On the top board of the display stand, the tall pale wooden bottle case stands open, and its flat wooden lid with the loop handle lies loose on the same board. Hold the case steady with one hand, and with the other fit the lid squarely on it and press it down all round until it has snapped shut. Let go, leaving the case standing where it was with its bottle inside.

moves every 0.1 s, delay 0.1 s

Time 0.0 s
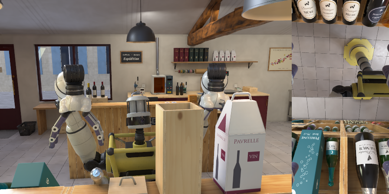C510 R412602520500600500599500512202t529383735i529616735m471616735r471384735e368576613 L589602542500600500401500488202t529617735i529383734m471383734r471617734e609576643

hold
R500498500 L500498500
R500494501e500495501 L500494501e500495501
R500489501e500489502 L500489501e500489502
R500484501e500483502 L499484501e500483502
R500480501e500480501 L500480501e499480501
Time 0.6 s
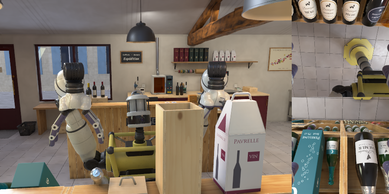C510 R412598520500600500599500512202t529383735i529616735m471616735r471384735e369572613 L589598542500600500401500488202t529617735i529383734m471383734r471617734e608572643

R500477500e501479500 L500477500e499479500
R500473500e503479498 L500473500e497479498
R500475500e502479499 L500475500e498479498
R500477499e501479499 L500477499e499479500
R500479499e500478500 L500479499e500478501
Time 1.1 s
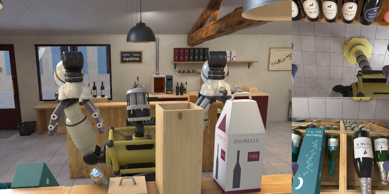C510 R412585520500600500599500512202t529383735i529616735m471616735r471384735e370561612 L589585542500600500401500488202t529617735i529383734m471383734r471617734e607561642

R500479500e500478501 L500479499e499478501
R500478500e500478501 L500478500e499478501
R500480500e499479501 L500480500e500479501
R500479499e500478501 L500479499e500478501
R500479500e500478501 L500479500e500479500
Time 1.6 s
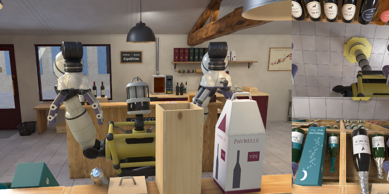C510 R412574520500600500599500512202t529383735i529616735m471616735r471384735e370549612 L589574542500600500401500488202t529617735i529383734m471383734r471617734e607549642

R500478500e500478501 L500478500e501478501
R500479500e499478501 L500479500e501478501
R500477499e500478500 L500477500e500477500
R500478499e500478500 L500477499e499478500
R500478500e500478501 L500478499e500478501
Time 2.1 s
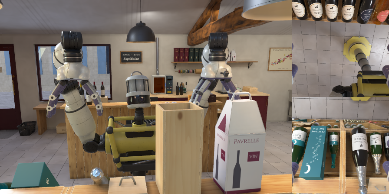C510 R412562520500600500599500512202t529383735i529616735m471616735r471384735e370537612 L589562542500600500401500488202t529617735i529383734m471383734r471617734e607537642

R500479500e499478501 L500479500e500478501
R500478500e499478501 L500478500e501478502
R500479500e500478501 L500478500e501478501
R500478500e500478501 L500479500e500478501
R500478500e499478501 L500479500e500478501
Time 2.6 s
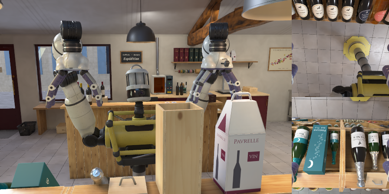C510 R412550520500600500599500512202t529383735i529616735m471616735r471384735e370526612 L589550542500600500401500488202t529617735i529383734m471383734r471617734e607526642

R500482500e498478502 L500482500e502478503
R500486500e497480503 L500485500e503480504
R500491500e498487502 L500491500e502487503
hold
hold
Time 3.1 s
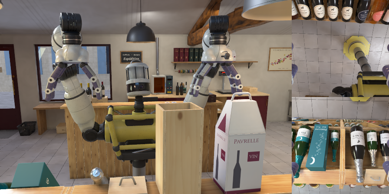C510 R412544520500600500599500512202t529383735i529616735m471616735r471384735e369518613 L589544542500600500401500488202t529617735i529383734m471383734r471617734e608518643

hold
hold
hold
R500501499497500499500t500512500i500488500m500488500r500512500 L493502497498500500500t500488500i500512500m500512500r500488500e505501501
R500503498495499499500e483501507 L484505493495501499500e510503501
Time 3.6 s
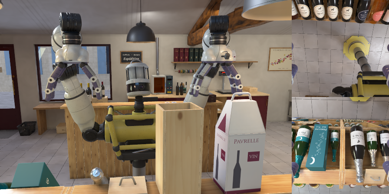C510 R413544519500600499599500512202t529386735i529614735m471614735r471386735e368518614 L588544541500600499401500488202t529614735i529386735m471386735r471614735e608518643

R499504498492498498500t500511500i500489500m500489500r500511500e472505508 L474508490493502499500t500489500i500511500m500511500r500489500e514504501
R498505496489498497500t500505499e463507511 L465510486491502499500t500494500i500511500m500511500r500489500e516506500
R499507495487498495500t500498501i500497501m500497501r500503501e455510515 L458513483488502499500t500495500i500511500m500511500r500489500e520508496
R499508495486498494500t500506503i500482503m500482503r500518503e451513515 L454514482487503500500t500495500i500511500m500511500r500489500e522511492
R499509495485497494500t500502500i500498500m500498500r500502500e447518512 L452516481486504500500t500493500i500511500m500511500r500489500e523513487
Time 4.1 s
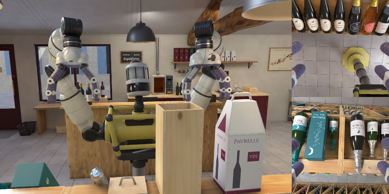C510 R413548516505598480599499516178t529396736i529599736m471599736r471401736e351521619 L570551533504598482400502490168t529599735i529405735m471405735r471594735e615521641

R499508495484497494500t500509501i500489502m500489502r500511502e446523508 L452516479486504501500t500492500i500511500m500511500r500489500e521515481
R499509494484497494500t500498498i500509498m500509498r500491498e446527504 L451516479486503501500t500492500i500511500m500511500r500489500e515513483
R499509494485497494500t500498499i500506498m500506498r500494498e450529502 L453516480486503501500t500492500i500511500m500511500r500489500e509509485
R499509494485496494500e451531500 L451517480486504501500t500492500i500511500m500511500r500489500e505507486
R499510495485496494500e453533499 L452517480486504501500t500491500i500512500m500512500r500489500e502508483
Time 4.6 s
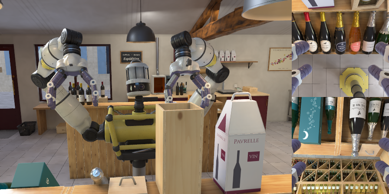C510 R413552512513588454598497521175t529399735i529600735m471600735r471400735e326534621 L544559521506591459400504494139t529587735i529422735m471422735r471578735e618525632

R499511494485497494500e456535497 L453516480486504500500t500491500i500512500m500512500r500488500e500508483
R499511493485497494500e458538495 L451518479486504500500t500490500i500512500m500512500r500488500e494504487
R498510493486496495500e461539493 L451517479486504500500t500490500i500512500m500512500r500488500e487498493
R498510494486496495500e463540492 L452517480486504500500t500490500i500512500m500512500r500488500e484496496
R499511494486497495500e465542492 L453517480486504500500t500491500i500512500m500512500r500488500e482495497
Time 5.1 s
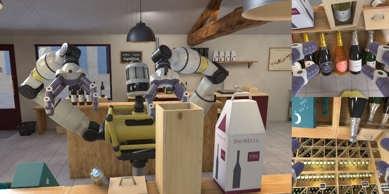C510 R413557507522571433596496527176t529399735i529601735m471601735r471399735e306552619 L519567509506578438400506498106t529572735i529440735m471440735r471560735e610525625

R500511494485497495500e467543492 L454517480485505500500t500489500i500512500m500512500r500488500e479495497
R500512493485496495500e469545491 L455518479484505500500t500489500i500512500m500512500r500488500e480496495
R499512493485496495500e471546491 L457520478483505499500t500488500i500512500m500512500r500488500e485504484
R499512492485496495500e473547492 L461522475483505499500t500488500i500512500m500512500r500487500e486507480
R500512491486496495500e476546493 L467524470484505500500t500488500i500513500m500513500r500487500
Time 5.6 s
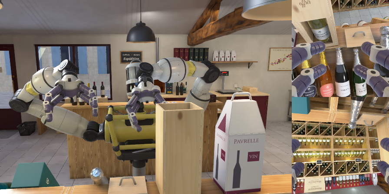C510 R413561503530548417595497533177t529399735i529601735m471601735r471399735e291574615 L497576496505559419400509501071t529554735i529458735m471458735r471542735e597525619

R500511492486496495500e478546493 L474527466486504500500t500487500i500512500m500512500r500487500
R499511493486497495500e480545495 L478529463487504499500t500487500i500513500m500513500r500487500
R499511493486497495500e483543497 L485530462488504499500t500487500i500511500m500511500r500494500
R500511493488497496500e485537501 L492528464489504499500t500487500i500506500m500506500r500494500
R500508495490497497500 L498522471491504500500t500487500i500504500m500504500r500496500
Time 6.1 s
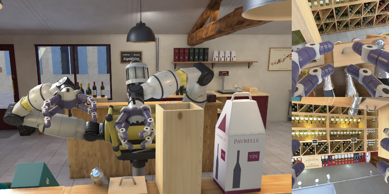C510 R413566498537524410593499537177t529399735i529601735m471601735r471399735e282594612 L486589476502540408401512503033t529534735i529475735m471475735r471528735e585528609

R501506497492498498500 L500518478492503500500t500496498i500506498m500506498r500493498
R500505497494498498500 L500514483494502500500t500490496i500517494m500517494r500481494
R499505497496499498500 L500511486495501499500t500496498i500505498m500505498r500495498
R499502499497499499500 L501505492t500489498i500510497m500510497r500490497
R501500501 L501502498499501500500t500501503i500490504m500490504r500510504
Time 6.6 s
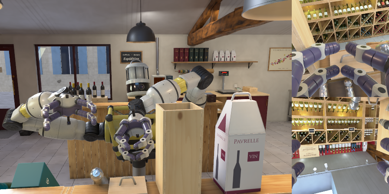C510 R413567497539514409592500540177t529399735i529601735m471601735r471399735e279602614 L486595468500531405401514505010t529521732i529485731m471485731r471515732e583532603

Li500491503m500491503r500509503
Lt500505502
hold
hold
L500502497
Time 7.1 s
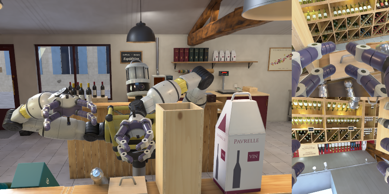C510 R414567497540514409592500540177t529399735i529601735m471601735r471399735e279602614 L486595468499531405401513505021t529524734i529477734m471477734r471524735e584532603

L500506492
L499512485
L499515480e492509488
L499517479
L498516480
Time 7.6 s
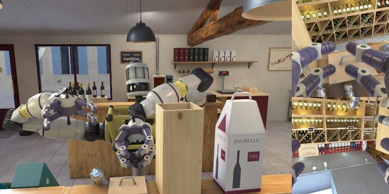C510 R414567497539514409592500540177t529399735i529601735m471601735r471399735e279602614 L486601460499531405401513505022t529524734i529477734m471477734r471524735e581536598

L499515482
L499513484
L500509483
L500506482
L500504484e496505493
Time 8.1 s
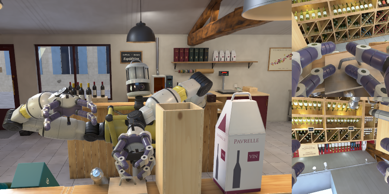C510 R414567497539514409592500540177t529399735i529601735m471601735r471399735e279602614 L485607450499531405401513505022t529524734i529477734m471477734r471524735e579542591

L499502490
L499500496
L500502498500500500500
hold
hold
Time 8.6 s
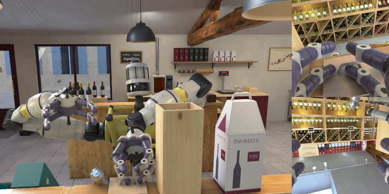C510 R414567497539514409592500540177t529399735i529601735m471601735r471399735e279602614 L485608447499531405401513505022t529524734i529477734m471477734r471523734e578542589

hold
Lt500495500i500505500m500505500r500496500
hold
Lr500496500
Lt500496500i500505500m500505500r500495500
Lt500496500i500505500m500505500r500495500
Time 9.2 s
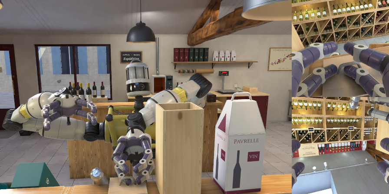C510 R414567497539514409592500540177t529399735i529601735m471601735r471399735e279602614 L485608447499531405401513505011t529519734i529482734m471482734r471520735e578542589

Lt500496500i500505500m500505500r500495500
Lt500496500i500505500m500499500r500495500
Lt500496500i500505500m500499500r500495500
Lt500496500i500505500r500499500
Lt500496500
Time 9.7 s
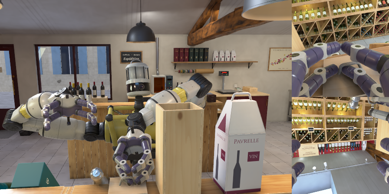C510 R414567497539514409592500540177t529399735i529601735m471601735r471399735e279602614 L485608448499531405401513505000t529512735i529489735m471483735r471515735e578542589

Lt500498499i500503498m500505498r500495498
Li500503498
Lm500505498
Lt500497499i500505498m500506498r500494498
Lr500494498
L501495500
L500487500t500498499
L500475500
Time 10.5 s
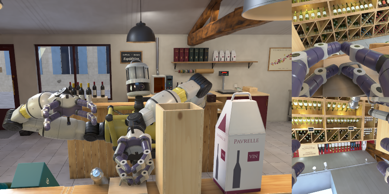C510 R414567497539514409592500540177t529399735i529601735m471601735r471399735e279602614 L485607447499531405401513505000t529511734i529489734m471484734r471515735e578542590

L500465500
L500455500e502488514
L500450501e500487516
L501447501i500504499e499488515
L501446500500499500500t500498499e499490513
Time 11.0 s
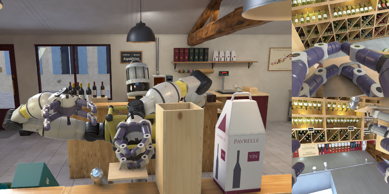C510 R414567497539514409592500540177t529399735i529601735m471601735r471399735e279602614 L485586447499531405401514505000t529512734i529489734m471484734r471514735e579536597

R504500499 L501446500e498491511
R512501497500501500500 L500447500e497492509
R523502496500502500500 L501447500499499501500t500498499e496493509
R534503495500502500500 L502447500i500503498
R542504494499503500500e526464472 L502447500498499500500
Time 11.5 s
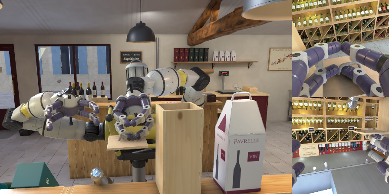C510 R420568496538514409592500538177t529399735i529601735m471601735r471399735e284594608 L486558448501533405401513503000t529512734i529490735m471484734r471514735e577533601

R547504493499503500500e533459468 L501447500
R551504493499503500500e539457465 L501447501
R553504492500503500500e544458463 L502446500498499501500
R553505492499503501500e549461463 L510451500
R553505492499503501500e552463465 L521457499498499500500
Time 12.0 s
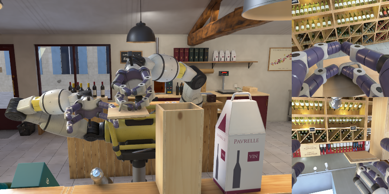C510 R445570492533513406594499533177t529399735i529601735m471601735r471399735e305573590 L487530448502533406401513502000t529512734i529489734m471484734r471514735e571531603

R553505492499503500500e554467467 L537469498i500503499
R553504493499503500500e556470470 L548486498498499500500
R553504493499503500500e557473472 L553499497498499501500
R552505492500503500500e559476474 L552503497498499501500t500499499
R551505492500503500500e560479476 L550503498
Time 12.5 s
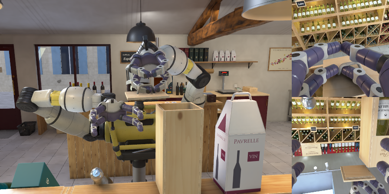C510 R472572488526512404596500526177t529399735i529601735m471601735r471399735e336557574 L508520447504531405401513500000t529512734i529489734m471484734r471514735e587530606

R551504493499503500500e561482479 L546503499500499500500
R552504493499503500500e562485482 L540503499
R552505492499503501500e562488484 L533504499501499500500
R550505491499503500500e561491486 L523506499
R551504490499503500500e562494487 L513510499
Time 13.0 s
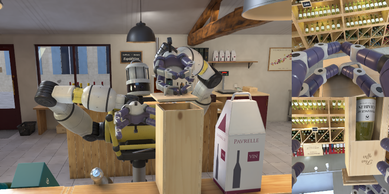C510 R499575484520512403598500520177t529399735i529601735m471601735r471399735e369549564 L530522446506531405401513498000t529512734i529490734m471484734r471514735e602531610

R549504485499503500500e557499488 L505510500
R543504475499502500500e550505489 L501505500t500498500i500503499
R534503465e536510488
R523501456499499500500e521513487
R513500454e510514487 Lt500498499
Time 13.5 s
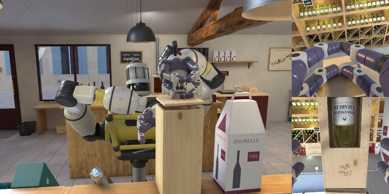C510 R522577471514511402599500514177t529399735i529601735m471601735r471399735e395551559 L532525446506531405401513498000t529512734i529489734m471484734r471514735e603531610

R507500457e503514488
R504499462e500513489
R503499469e499511491
R501499476e499509493
R500500481e498507495
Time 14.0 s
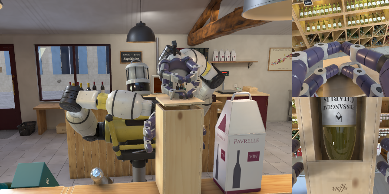C510 R527577451514511402599500514177t529399735i529601735m471601735r471399735e399557554 L532525446506531405401513498000t529512734i529489734m471484734r471514735e603531610

R499499488
R499499494
hold
hold
hold
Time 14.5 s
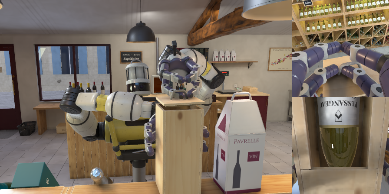C510 R527577447515511402599500515177t529399735i529601735m471601735r471399735e399558553 L532525447506531405401513498000t529512734i529489734m471484734r471514735e603531610

hold
hold
Rt500509500i500493500m500493500r500507500 L500501500
Rt500514500i500488500m500488500r500512500 L500502500499501500500
Ri500488500m500488500r500512500 L500503500
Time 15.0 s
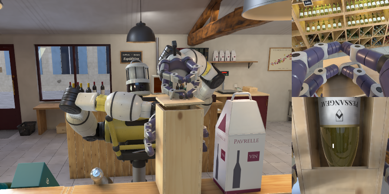C510 R527577447515511402599500516163t529407735i529595735m471595735r471405735e398558553 L532526446505531405401513499000t529512734i529489734m471484734r471514735e604531610

R500500500i500488500m500488500r500512500 L501503500
Rt500502500i500488500m500488500r500512500 L500502500500501501500
Rt500502500i500495500m500495500r500505500 L499502500
Rt500505500i500495500m500495500r500505500 L500503500
Rt500508500i500499500m500500501r500501500 L500503500499501500500
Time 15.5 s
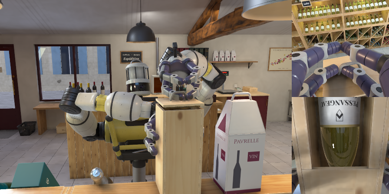C510 R527577447515511402599500516142t529415735i529582734m471582734r471418734e398558553 L532527446504530405401512500000t529512734i529489734m471484734r471514735e606532610

Rt500502500i500489500m500489500r500511500
Rt500511501i500474500m500473500r500527500
Rt500522500i500457497m500457496r500543497
Rt500525499i500457496m500457496r500545496
Rt500521499i500463497m500463497r500540497 L500500500
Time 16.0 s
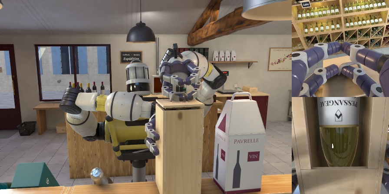C510 R527577447515511402599500515133t529419735i529578735m471578735r471420734e399558553 L532527446503529404401512500000t529512734i529489734m471484734r471514735e607532610

Rt500516500i500469498m500469498r500535498
Rt500510500i500477499m500476499r500527499
Rt500507500i500481500m500481500r500522500 L499501500
Rt500505500i500485500m500484500r500519500 L498502500501500500500
Rt500504500i500487500m500487500r500517500 L499503500
Rt500503500i500488500m500488500r500516500 L499504500
Ri500488500m500488500r500515500 L500504500
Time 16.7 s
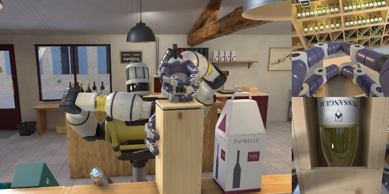C510 R527577447516511402599500516135t529418735i529579735m471579735r471419734e398558553 L532528446503530405401512500000t529512734i529489734m471484734r471514735e607532610

L500504500
Rt500504500i500487500m500487500r500516500 L500505500
Ri500486500m500486500r500517500 L500506500
Rt500505500r500518500 L499507500
Rm500485500 L499508500
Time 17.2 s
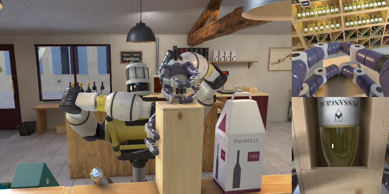C510 R527577447516511402599500516135t529418735i529579735m471579735r471419734e398558553 L532530446503529404401512500000t529512734i529489734m471484734r471514735e608533610

Rt500505501i500485500 L499509499
L500509499501500500500
hold
Rt500506500i500484500m500484500r500519500 L499507499
Rt500507500i500483500m500483500r500520500 L499504499
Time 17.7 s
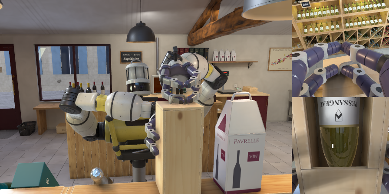C510 R527577447515511402599500515135t529418735i529579735m471579735r471419734e399558553 L532530447503528404401512500000t529512734i529489734m471484735r471514735e608533610

L499503499
hold
hold
Rt500506500i500484500m500484500 L500502499t500500499i500502499m500505499r500496499
L500501499t500505500i500495500m500499499r500502499
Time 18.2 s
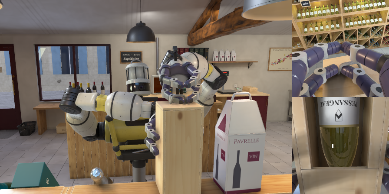C510 R527577447515511402599500515135t529418735i529579735m471579735r471419734e399558553 L532530446503529404401512500000t529512734i529489734m471484735r471514735e608533610

L499500499t500511501i500487501m500494500r500508500
L499500500t500512501i500485501m500492500r500510500
L499500502m500492500r500511500
L499500505t500503500i500496500m500496500r500510501
L499500508r500508501
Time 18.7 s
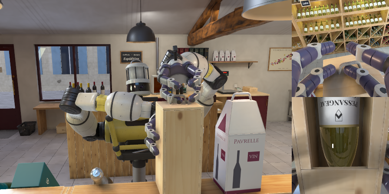C510 R527577447515511402599500516135t529418735i529579735m471579735r471419734e398558553 L532530447503530405401512500025t529525735i529475735m471475734r471523734e608532611

L499501511r500506501
Rt500505500i500485500m500485500r500519500 L499501515
L499499518e505494513
L500497522r500501501e505493516
L500494522e506493515
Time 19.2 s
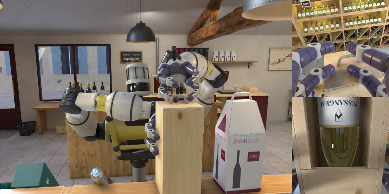C510 R527577447516511402599500516135t529418735i529579734m471579735r471419734e398558553 L531529455503529404401512500025t529525735i529475735m471475734r471529735e611530617

L500495515r500497500
Rr500518500 Lr500496499
hold
hold
R500500500
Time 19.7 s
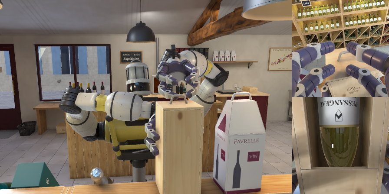C510 R527577447515511402599500516135t529418735i529579735m471579735r471419734e398558553 L531528459503530405401512500024t529525735i529475735m471475734r471526734e612529619

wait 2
L500500500
Rt500504500i500488500m500487500r500515500
Rt500502500i500495500m500495500r500506500 L499498504
Rt500499500i500501500m500501500r500499500 L498497509
Rt500497500i500503500m500503500r500497500 L497494516
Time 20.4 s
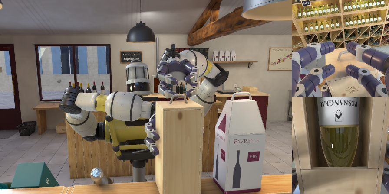C510 R527577447516511402599500516137t529417735i529580734m471580735r471418734e398558553 L531527461503530405401512500024t529525735i529475735m471475734r471525734e612528620

Rt500495500i500505500m500505500r500496500 L497493521
R499500504t500487500i500515500m500515500r500486500 L497491526
R498499509t500480500i500522500m500522500r500480500 L496490529
R497498517t500485500i500518500m500517500r500484500 L495489531e507498510
R496498524t500491500i500509500 L494489530e509501505
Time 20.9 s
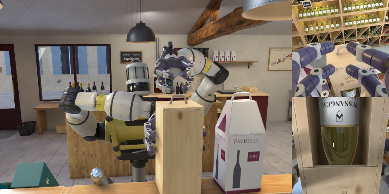C510 R526576451516510402599500516178t529398735i529601735m471601735r471399734e397557554 L529522475503529404401512501024t529525735i529475735m471475734r471525734e615526627

R496499531 L496490529e508501505
R495498537t500500499 L496491529e508504500
R494497541t500502500 L495490528e507503500
R494496541 L495491524e505503498
R494498537t500501500 L496493520e505504495
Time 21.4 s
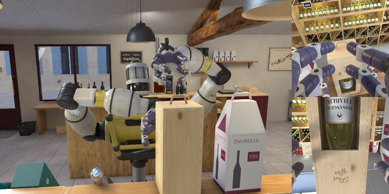C510 R523575470516510402599500517181t529397735i529603735m471602735r471397734e392551558 L526517490503529404401512501024t529525735i529475735m471475734r471525734e620528628

R495499534 L497495517e503503496
R496498529 L498496512
R496499524 L498497509
R497499518 L499498505
R499500512e502494507 L500500501
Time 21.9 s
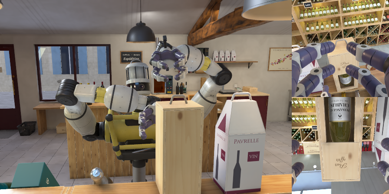C510 R520574485516510402599500516180t529397735i529603735m471602735r471397734e390547562 L525515496503529404401512501024t529525735i529475735m471475734r471525734e622528628

R500499507e502495505
R500499503e502497502
hold
hold
hold
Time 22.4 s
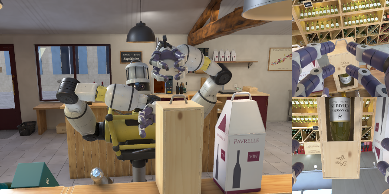C510 R520574486516510402599500516180t529397735i529603735m471602735r471397734e391546563 L525515496503530405401512500024t529525735i529475735m471475734r471525734e621528628

hold
hold
hold
hold
hold
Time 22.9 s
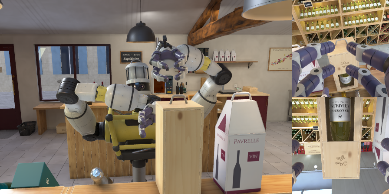C510 R520574486515511402599500516180t529397735i529603735m471602735r471397734e391546563 L525515496503530405401512500024t529525735i529475735m471475734r471525734e621528628

hold
hold
